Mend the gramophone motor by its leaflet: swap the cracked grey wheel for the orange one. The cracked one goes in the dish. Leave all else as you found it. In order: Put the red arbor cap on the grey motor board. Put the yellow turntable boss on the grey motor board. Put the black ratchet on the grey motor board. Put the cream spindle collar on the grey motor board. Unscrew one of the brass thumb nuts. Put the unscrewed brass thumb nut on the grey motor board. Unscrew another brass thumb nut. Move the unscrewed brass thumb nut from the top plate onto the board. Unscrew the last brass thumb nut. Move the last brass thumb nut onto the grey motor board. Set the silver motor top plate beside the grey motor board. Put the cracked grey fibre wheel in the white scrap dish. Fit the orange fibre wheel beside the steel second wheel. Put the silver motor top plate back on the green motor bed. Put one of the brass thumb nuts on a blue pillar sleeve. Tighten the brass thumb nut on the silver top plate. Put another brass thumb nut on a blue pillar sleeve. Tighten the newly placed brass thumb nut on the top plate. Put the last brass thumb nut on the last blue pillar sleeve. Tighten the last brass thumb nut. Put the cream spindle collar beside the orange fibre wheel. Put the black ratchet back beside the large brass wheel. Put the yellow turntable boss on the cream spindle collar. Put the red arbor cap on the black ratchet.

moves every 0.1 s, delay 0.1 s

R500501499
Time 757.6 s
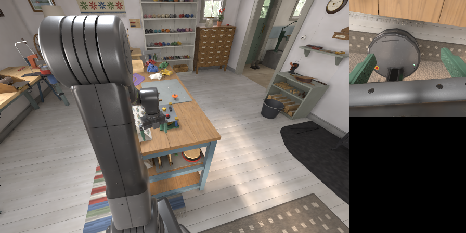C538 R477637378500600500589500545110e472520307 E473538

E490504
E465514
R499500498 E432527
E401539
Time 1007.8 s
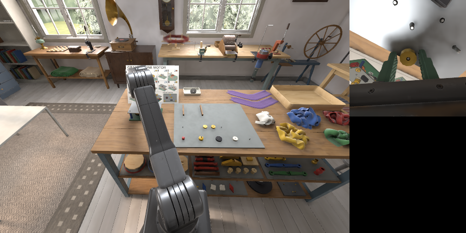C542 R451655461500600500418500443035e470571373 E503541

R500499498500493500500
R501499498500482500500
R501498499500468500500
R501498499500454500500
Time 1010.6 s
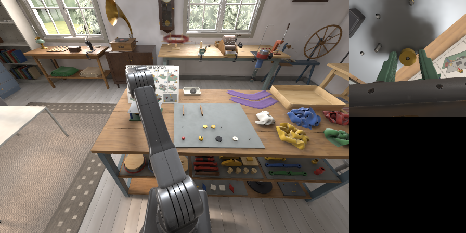C542 R451655461500600500419500558035e470571373 E503541

hold
hold
hold
hold
R501499499500506500500
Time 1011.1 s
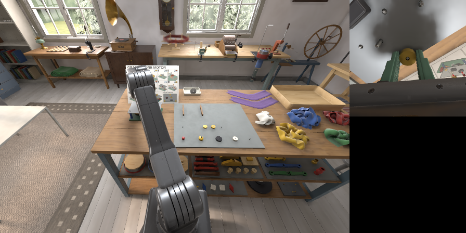C542 R451655461500600500416500554027e470571373 E503541

R501499499500517500500
R501499499500532500500
R501499499500546500500
R501499499500554500500
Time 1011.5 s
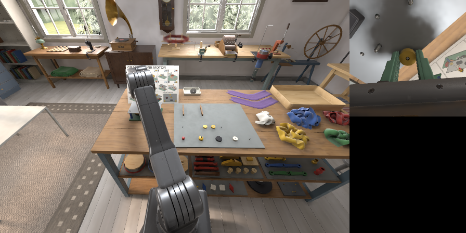C542 R451655461500600500439500579027e470571373 E503541

R501499499500557500500
R501499499500558500500
R501499499500558500500
R501499499500557500500
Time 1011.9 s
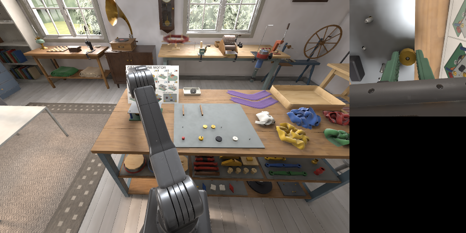C542 R451655461500600500518500598027e470571373 E503541

R501499499500557500500
R501499499500557499500
R501499500500557499500
R501499500500558500500
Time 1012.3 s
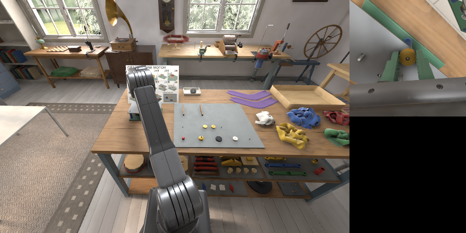C542 R451655461500600499586500552027e470571374 E503541

R501499500501558500500
R501499500501558500500
R501499500500557500500
R502499500500557500500
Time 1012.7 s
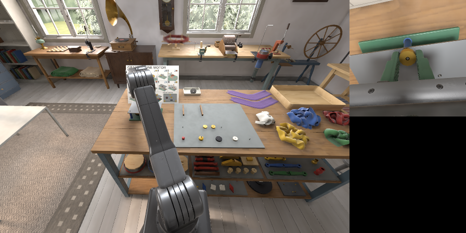C542 R451655461500600500595500469027e470571374 E503541

R502499500500557500500
R502499500500558499500
R502499500500558499500
R502499499500557499500
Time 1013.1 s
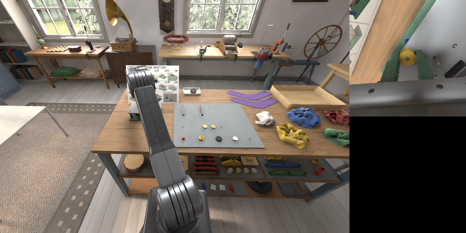C542 R451655461500600500540500408027e470571374 E503541

R502499499500557500500
R502499499500558500500
R502499499500558500500
R502499499500551500500
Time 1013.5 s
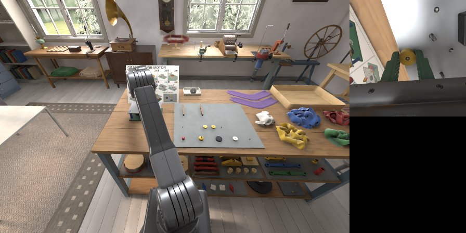C542 R451655461500600500458500409027e470571373 E503541

R502499499500539500500
R502499499500525500500
R502499499500512500500
hold
